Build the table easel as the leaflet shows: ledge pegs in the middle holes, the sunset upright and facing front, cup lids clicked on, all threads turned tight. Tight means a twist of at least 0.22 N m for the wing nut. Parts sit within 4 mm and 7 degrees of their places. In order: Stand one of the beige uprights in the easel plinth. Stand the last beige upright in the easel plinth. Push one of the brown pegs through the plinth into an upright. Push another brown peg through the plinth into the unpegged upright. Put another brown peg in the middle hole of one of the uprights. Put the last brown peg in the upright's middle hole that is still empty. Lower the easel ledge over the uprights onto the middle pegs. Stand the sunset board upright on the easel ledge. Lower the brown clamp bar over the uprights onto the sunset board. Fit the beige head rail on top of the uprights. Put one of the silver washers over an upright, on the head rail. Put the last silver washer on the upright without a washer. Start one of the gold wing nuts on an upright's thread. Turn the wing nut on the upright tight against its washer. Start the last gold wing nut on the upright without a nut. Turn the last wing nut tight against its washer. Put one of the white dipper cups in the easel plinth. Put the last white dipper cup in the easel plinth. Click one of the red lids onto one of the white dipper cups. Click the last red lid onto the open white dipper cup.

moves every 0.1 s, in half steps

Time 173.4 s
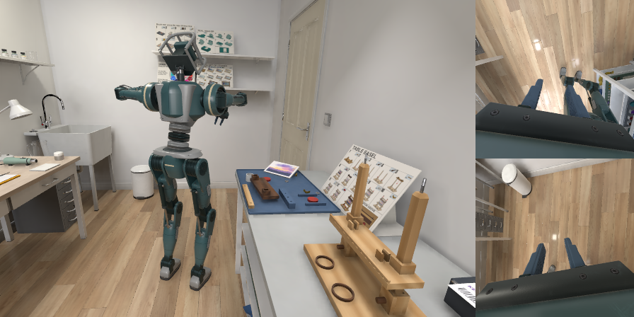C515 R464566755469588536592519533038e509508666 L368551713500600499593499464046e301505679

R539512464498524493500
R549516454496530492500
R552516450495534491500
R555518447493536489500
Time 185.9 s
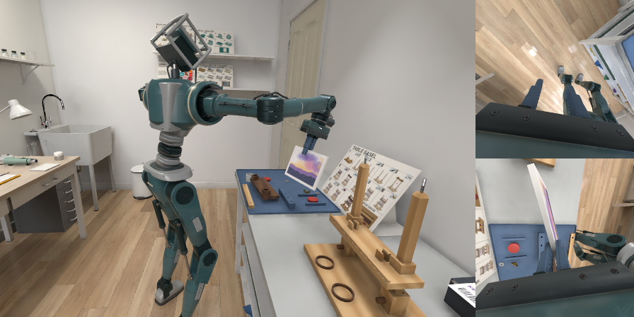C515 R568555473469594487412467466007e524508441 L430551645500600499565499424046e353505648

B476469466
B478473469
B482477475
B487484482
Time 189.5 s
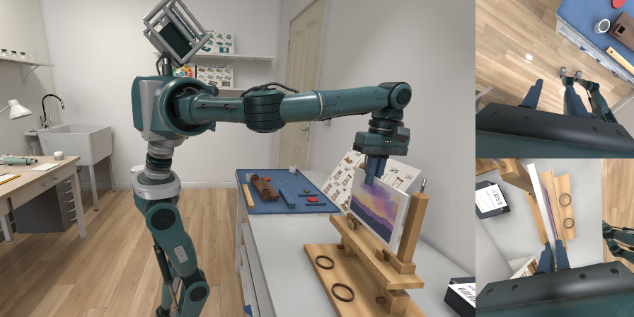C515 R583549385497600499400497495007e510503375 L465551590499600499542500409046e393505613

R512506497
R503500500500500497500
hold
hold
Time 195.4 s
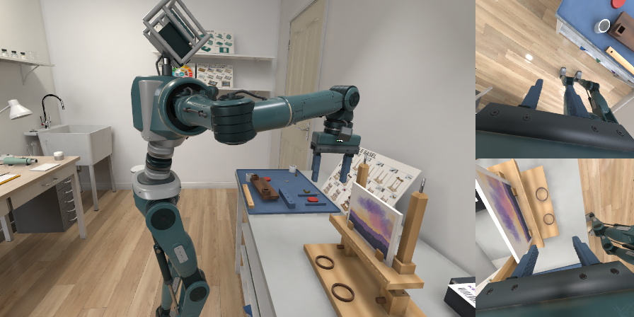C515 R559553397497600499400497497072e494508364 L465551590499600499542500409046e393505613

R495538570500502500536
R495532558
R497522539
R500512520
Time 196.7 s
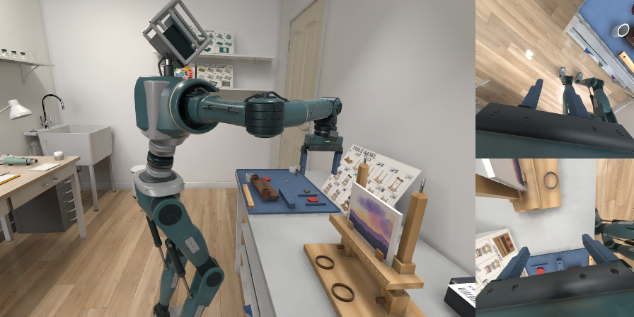C515 R567559436498600499401497484104e511507382 L449551602500600499554500416046e378505614

B509518554
B507513542
B504507524
hold
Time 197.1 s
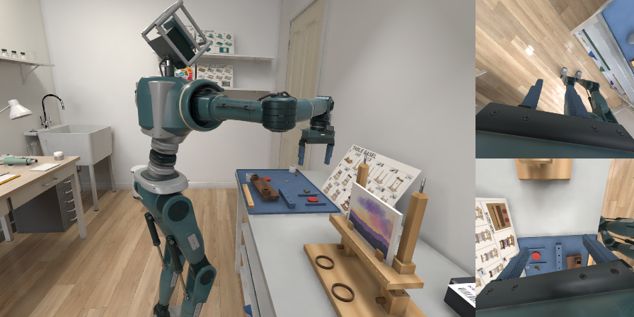C515 R571559457498600498404497473104e524507401 L436552610500600499563499422046e361505614

R502502497
hold
hold
hold
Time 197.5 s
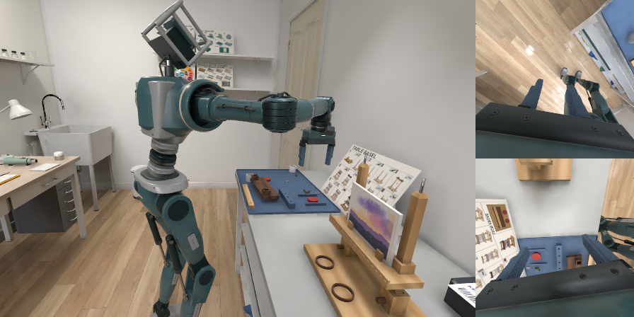C515 R571559456498600499404498474104e523507400 L436551610500600499563499422046e361505614

R497504508
R491512518
R482526539500502500500
R473536563
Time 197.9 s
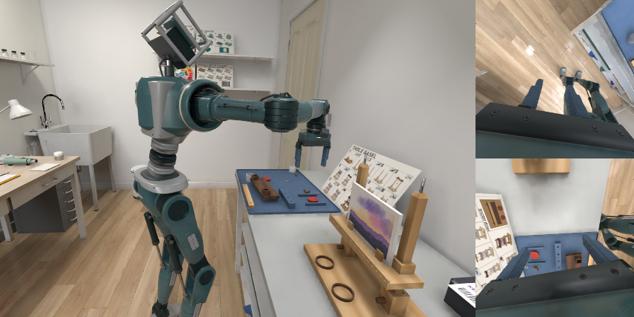C515 R568563463498600499403498475104e525507402 L436551610500600499563500422046e361505614

R465546580500502500500
R462552587
R461554589501502498500
R459552590501504498500
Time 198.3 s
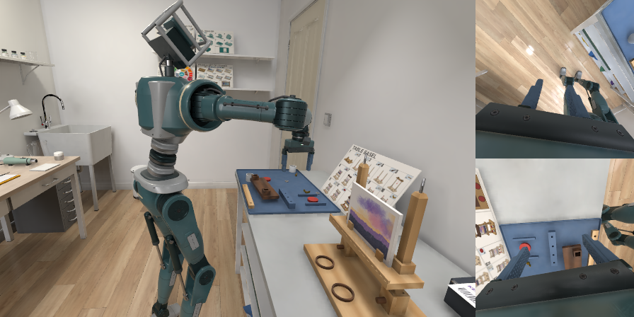C515 R560574481499600499403498476104e533509411 L436551610500600499563500422046e361505614

R459552590e542510566
R461554589500502500500e542510576
R462554590501504498500
R462552590
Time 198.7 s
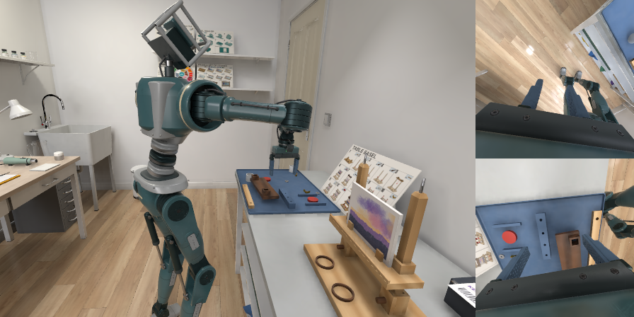C515 R552586501500600499402499479104e542511427 L436551610500600499563500422046e361505614

R461552589
R462550587502502501500
R468540569e503568558
R477526548501502498500e488592529
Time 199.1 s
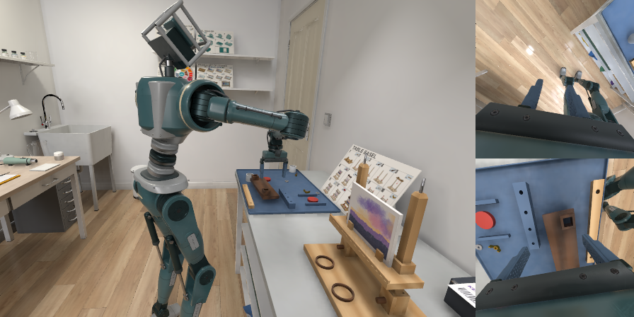C515 R544596518499600499402499479104e546521444 L436551610500600499563499422046e361505614

R484522533e481588521
R487520536e480572525
R483524540e480566532
R476532553501502498500e473570547
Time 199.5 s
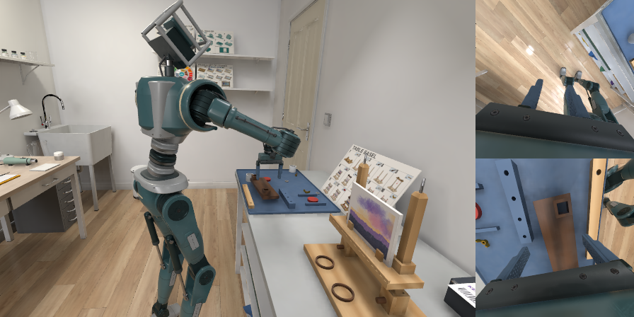C515 R541600525500600499402500480104e541538450 L436551610500600499563500422046e361505614

R474538559e468568556
R478528547500502500500e477544543
R487516526e487524526
R495506509e491514508
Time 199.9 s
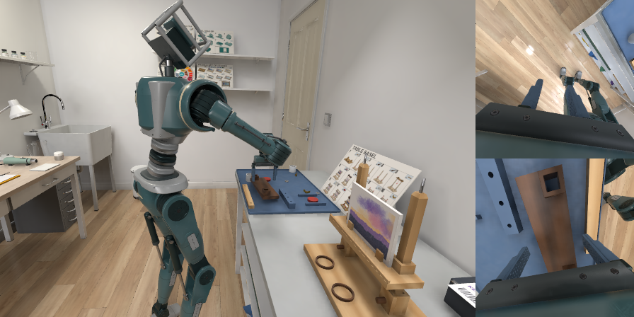C515 R537606535500600499402500482104e536548460 L436551610500600499563499422046e361505614

Re493510502
hold
R500500500
hold
hold
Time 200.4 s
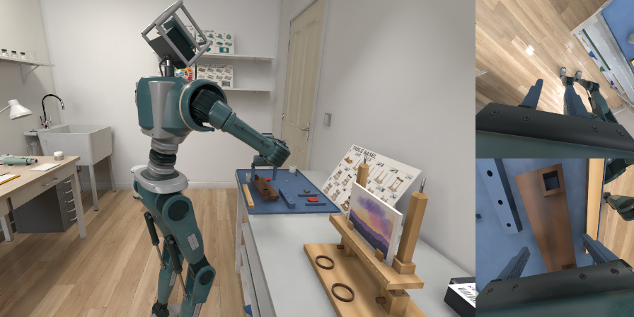C515 R537606535500600500402500481104e535549460 L436551610500600499563500422046e361505614

hold
R502504501
R502510501
R500524500
R501534498501500498500
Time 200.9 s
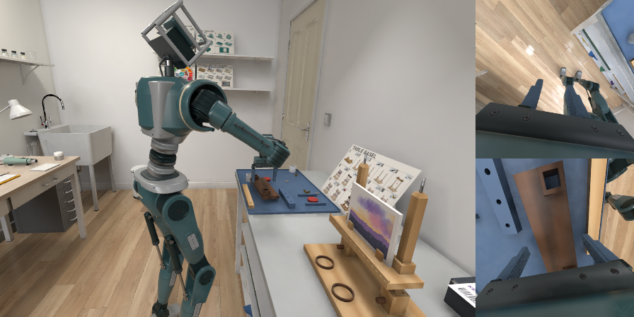C515 R537608535500600500402500481104e535550460 L436551610500600499563499422046e361505614

R501540498
R501538498
R500530500
R500520500
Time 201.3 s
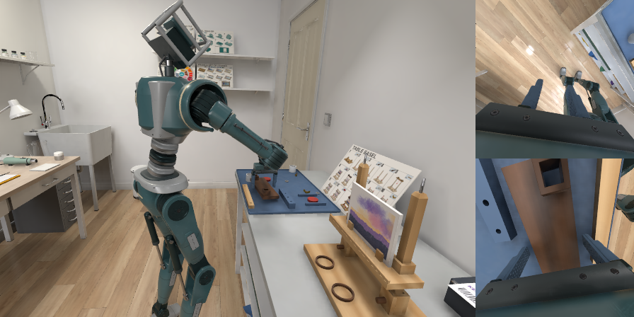C515 R537616535501600500402501481104e533553460 L436551610500600499563500422046e361505614

R500512500
R500506500
hold
R500502500
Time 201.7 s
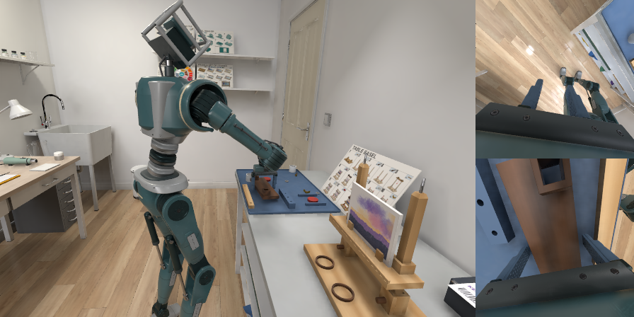C515 R537618535501600500402501481104e533553460 L436551610500600499563500422046e361505614

R500500500500500500460
R500500500500500500460
R500500500500500500460
R500500500500500500460
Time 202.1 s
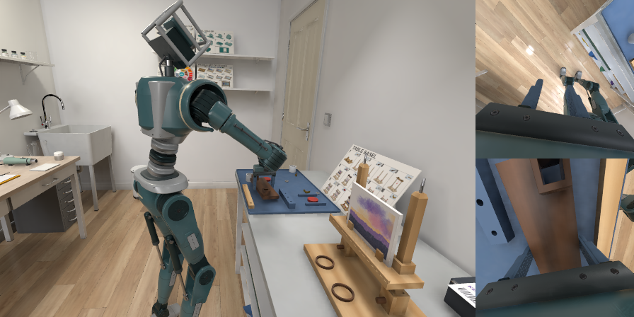C515 R537618535501600500402501481082e533553460 L436551610500600499563499422046e361505614

R500500500500500500460
R500500500500500500490
R500500500500500500490
R500500500500500500490
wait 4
R500496500
R500488500
R500474500
